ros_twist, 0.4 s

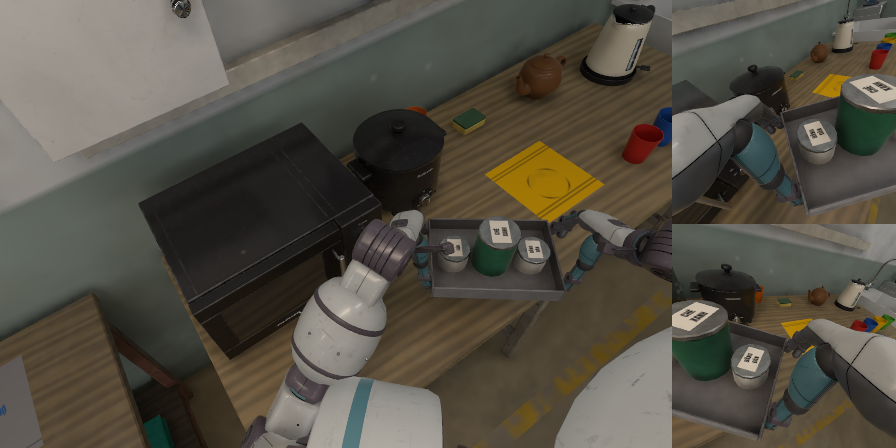R 563 -126 214, -2 33 -95, 100 5 0, 113, tips 20 -9 153, 30 124 154, 6 124 154. L 528 158 210, 7 -32 -95, -98 -19 -1, 113, tips 19 9 153, 30 -124 155, 6 -124 154. Camera 1 173 1021, 57 19 -80, 20 -98 -9

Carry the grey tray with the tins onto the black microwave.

right_twist: {linear: {x: 0.070, y: 0.096, z: 0.170}, angular: {x: 0.01, y: 0.00, z: -0.11}}
right_gripper: {position: 0.110}
right_thumb: {thumb_x: 0.005, thumb_y: 0.003, thumb_z: -0.001}
right_index: {index_x: 0.000, index_y: 0.000, index_z: 0.000}
right_middle: {middle_x: 0.000, middle_y: 0.000, middle_z: 0.000}
left_twist: {linear: {x: 0.099, y: 0.100, z: 0.172}, angular: {x: 0.00, y: 0.00, z: -0.11}}
left_gripper: {position: 0.111}
left_thumb: {thumb_x: 0.006, thumb_y: 0.000, thumb_z: 0.000}
left_index: {index_x: 0.000, index_y: 0.000, index_z: 0.000}
left_middle: {middle_x: 0.000, middle_y: 0.000, middle_z: 0.000}
